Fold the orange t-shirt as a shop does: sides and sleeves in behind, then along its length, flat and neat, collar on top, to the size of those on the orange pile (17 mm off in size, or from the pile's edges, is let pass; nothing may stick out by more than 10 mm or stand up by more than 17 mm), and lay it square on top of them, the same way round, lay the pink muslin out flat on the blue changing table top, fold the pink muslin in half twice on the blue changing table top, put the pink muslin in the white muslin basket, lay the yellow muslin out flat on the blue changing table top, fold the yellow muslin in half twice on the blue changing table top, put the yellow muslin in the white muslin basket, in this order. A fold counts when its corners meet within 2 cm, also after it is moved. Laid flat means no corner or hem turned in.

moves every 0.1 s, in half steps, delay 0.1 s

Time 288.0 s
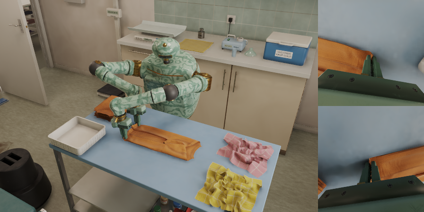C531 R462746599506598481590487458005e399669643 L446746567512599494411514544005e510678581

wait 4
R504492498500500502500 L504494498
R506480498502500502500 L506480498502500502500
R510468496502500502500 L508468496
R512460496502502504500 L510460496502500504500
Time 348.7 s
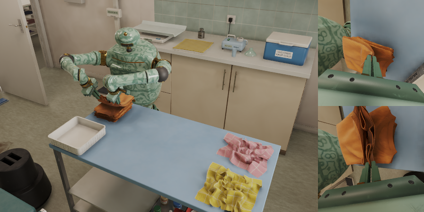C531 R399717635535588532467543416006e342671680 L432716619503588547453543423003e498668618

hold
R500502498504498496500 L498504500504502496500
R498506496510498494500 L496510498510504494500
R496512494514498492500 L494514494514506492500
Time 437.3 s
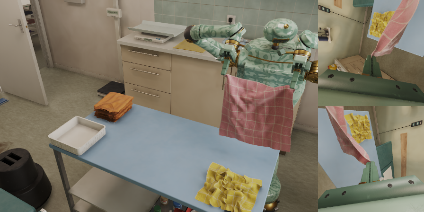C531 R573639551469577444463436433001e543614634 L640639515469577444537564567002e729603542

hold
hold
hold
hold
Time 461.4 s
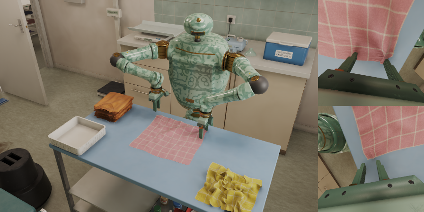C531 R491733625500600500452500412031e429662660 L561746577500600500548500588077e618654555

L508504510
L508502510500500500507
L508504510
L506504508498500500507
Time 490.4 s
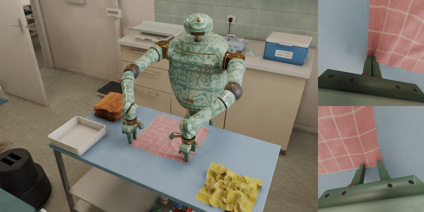C531 R458745560500600502452502412034e454669629 L532746520500600500548500588002e589664556

hold
R500504500
R502504500
R502504500
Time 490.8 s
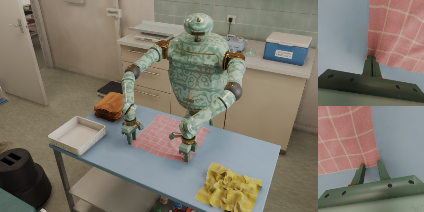C531 R458746559501600502452502412034e456669628 L532746520500600500548500588002e589664556

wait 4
R500502502
R500506502
R500508500
hold
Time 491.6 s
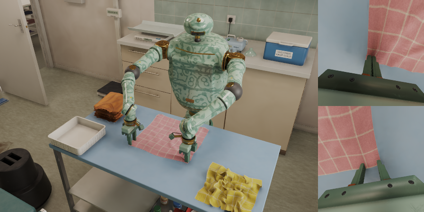C531 R458746559500600501452501412034e456670628 L532746520500600500548500588002e589664556

hold
R500506502
hold
hold
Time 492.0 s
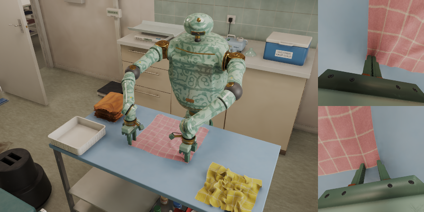C531 R458746559500600501452501412034e456670628 L533746520500600500548500588002e589664556

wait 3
R500508502
R500508502500500500500
R500506502
hold
hold
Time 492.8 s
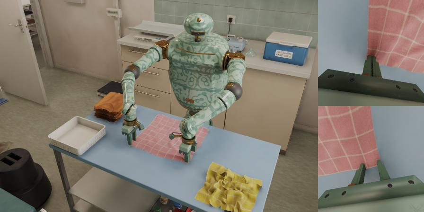C531 R458746559500600501452501412034e455670628 L533746520500600500548500588002e589664556

hold
R500508502
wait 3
R500506502500500500500
hold
hold
R500508502
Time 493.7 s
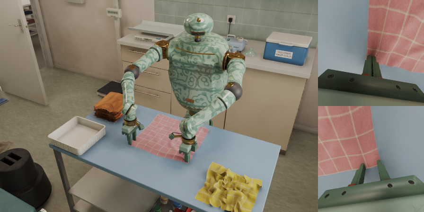C531 R458746559500600500452500412034e455670628 L533746520500600500548500588002e589664556

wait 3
R500506502500500500496
hold
R500506504500500500495
R502508504
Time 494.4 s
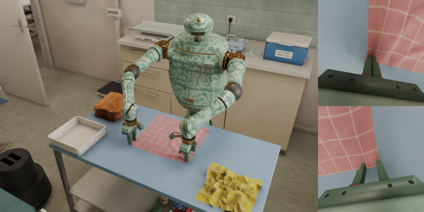C531 R458746559500600500452500412030e455670629 L533746520500600500548500588002e589664556

R502506504500500500497
R502506506
R502508504502500500496
R502508504
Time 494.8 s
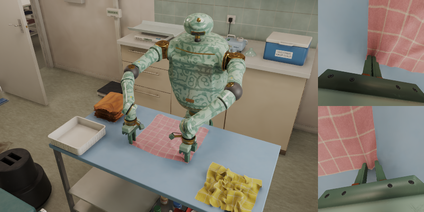C531 R458746560500600500452500412022e454670629 L533746520500600500548500588002e589664556

R502506504500500500496
R502508506
R502508506500500500496
hold
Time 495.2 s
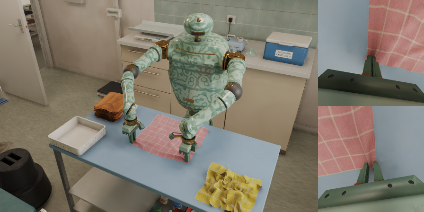C531 R458746560500600500452500412014e454669629 L533746520500600500548500588002e589664556

R502506504502500500497
R502506506
R502508504500498500497
R502508506
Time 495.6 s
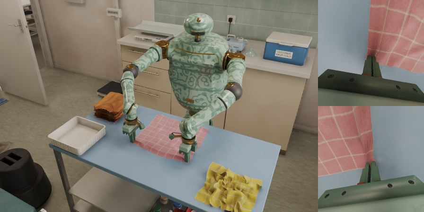C531 R459746561500600500452500412002e453669630 L533746520500600500548500588002e589664556

hold
R500506504
hold
R502508504502500500504
hold
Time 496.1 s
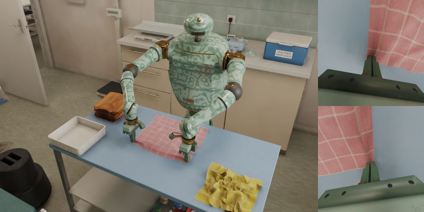C531 R459746561500600500452500412002e453669630 L533746520500600500548500588002e589664556

hold
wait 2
R502496506 L502494506
R504482510500502500500 L504482508
R504468512 L506468510500500502500
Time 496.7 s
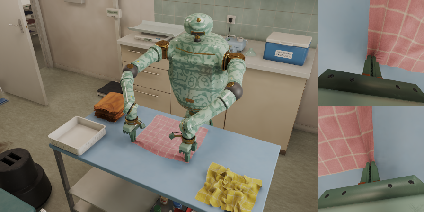C531 R459746562500600500452500412002e452669630 L533746521500600500548500588002e589663556

R508462516498500500500 L508460514498500502500
R510458518496500502500 L512458520496500502500
R512458522494500504500 L514458524494500502500
R514456528494500504500 L514458528494500504500
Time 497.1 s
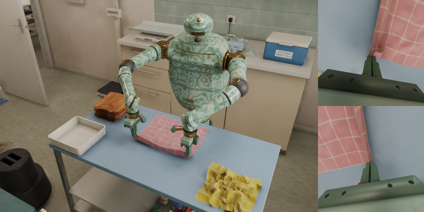C531 R461737565498600497452497413002e447664634 L535738524499600498548503588002e595657555

R518456534492500504500 L516456532492500504500
R522458538492500504500 L520458540492500504500
R524458544492500504500 L524458546492500506500
R526462550492500504500 L528462550492500506500
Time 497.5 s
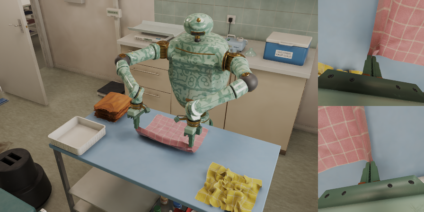C531 R464728572495599491452490413002e440657641 L538729531495599491548510587002e605650554

R528468554492500506500 L530468554492500504500
R530474558492500504500 L532476560492500502500
R532480560494500502500 L532482562494500502500
R534488562498500502500 L534488564
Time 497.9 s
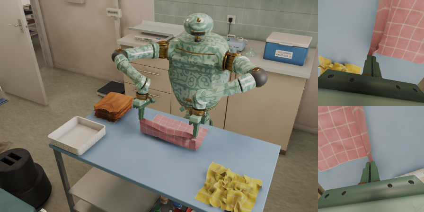C531 R470722584492598484452482414002e435652649 L544722543491598485547518586002e616644555

R534496564 L534494564
R532504564502500500500 L534502564
R532510562504500498500 L532510562504500498500
R530518560508500496500 L532518560508500496500
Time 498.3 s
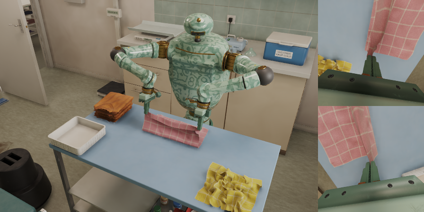C531 R478722599491598485452482414002e431651656 L552722558491598485547518586002e624643557

R530524554508498494500 L530526556508500494500
R526530550510500494500 L526530552508500494500
R524534548510500496500 L524534548510500494500
R522536542508500496500 L522536542510500496500
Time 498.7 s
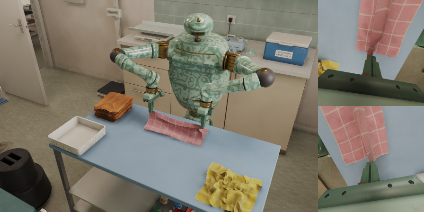C531 R483727608494599490452489413002e431654657 L557727568494599490548512587002e625645557

R520540536508500496500 L520540536508500496500
R514540528508500496500 L516540530506502496500
R512540524506500496500 L512540526506502496500
R510538520 L510538520504500498500
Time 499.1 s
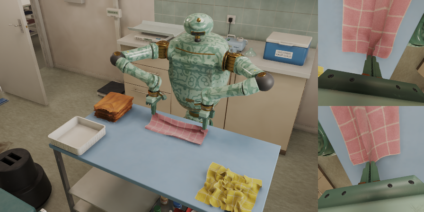C531 R487735615497600496452495412002e431659657 L561735575497600496548505587002e625650556

R508536516502500498500 L508536516e490520498
R506532512 L506532512502500500500e492514498
R504528508 L504528508
R502516504 L502518504
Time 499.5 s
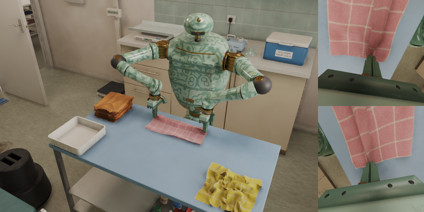C531 R488743618498600497452497412002e431664657 L562743578498600498548503588002e623654555

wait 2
R500500502
hold
R500498500 L500496498498500500500
R500492500496500502500 L498490496492500502500
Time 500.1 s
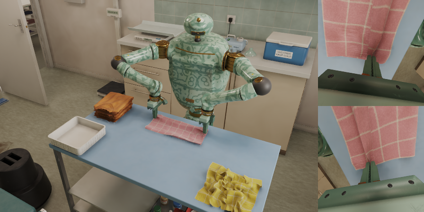C531 R488744619498600497452497412002e431666657 L563745579498600498548503588002e623656555

R498484498490500506500 L498482492488500506500
R496476494488500508500 L496476490488500506500
R494470490488498508500 L494470488488500506500
R492468486488498506500 L492468486488500506500
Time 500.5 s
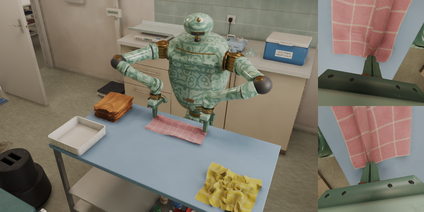C531 R488741618495600492452490413002e431664657 L562741577495599491548510587002e624654556

R492470486488500506500 L492468486488500506500
R494472486490500506500 L492472488490500506500
R494476488492500506500 L494478490492500504500
R496484492494500504500 L496484492494500504500
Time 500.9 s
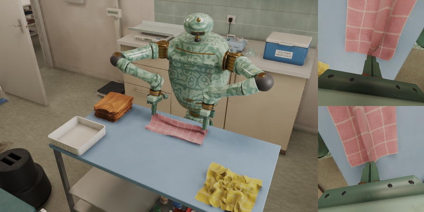C531 R486734615490598483453480414002e430659657 L560734574490598482547520586002e625650556

R498490498 L498490496496500502500
hold
R500498500
hold
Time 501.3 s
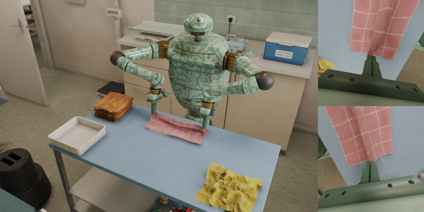C531 R486733614489598481453478414002e430658658 L560733573489597480547523585002e625649556

R500500500
hold
hold
R500500502500500500510 L502500502502500500510
R502498502502500498522 L502500502504500498522
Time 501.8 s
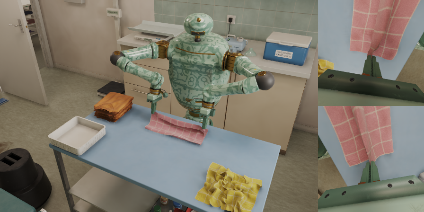C531 R486733614489598481453478414002e430658658 L560733573489597480547522586004e625649556

R504498504504500496500 L502498504506500498500
R504498506506502496506 L502498506508500496506
R502498508510500494500 L504498508510500494500
R504496508512500494500 L504496506510500494500
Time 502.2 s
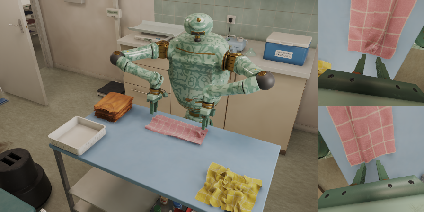C531 R486733615492598485452482414030e430659658 L560733574492599485547517587030e626649556

R502494506512500494500 L502492506512500494500
R502490504512500494500 L502490506512500494500
R502490502508500494500 L502490504510500494500
R502494502504500496503 L500492502506500496503
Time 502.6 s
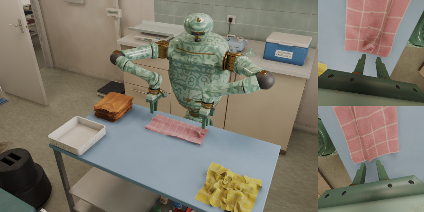C531 R487731616496600493452492413030e430658658 L561731575496600493548508588030e626648556

R500498502502500498500
R500498500
hold
hold
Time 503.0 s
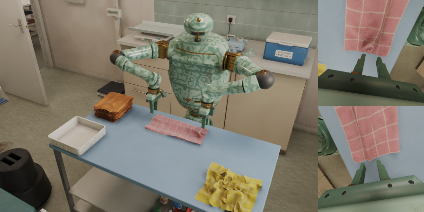C531 R487731616498600495452494413033e430658658 L561730575498600495548505588033e625647556

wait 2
R502500504500494500500 L502500502500506500500
R504500506502488500500 L502500504500514500500
R504500506502482500500 L502500506500518500500
R504498506500480500500 L502500508500520500500
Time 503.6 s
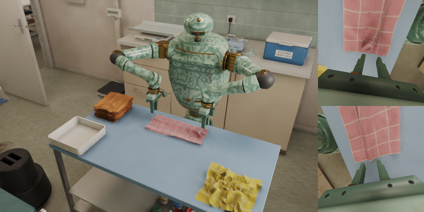C531 R487731616498600495457495410033e430657658 L561731575497600495553505584033e625647557

R506500508500480500500 L504500510500520500500
R506500510502478502500 L504498510500522498500
R506500508502476502500 L504500508502524498500
R506500508502474500500 L504500508502526498500
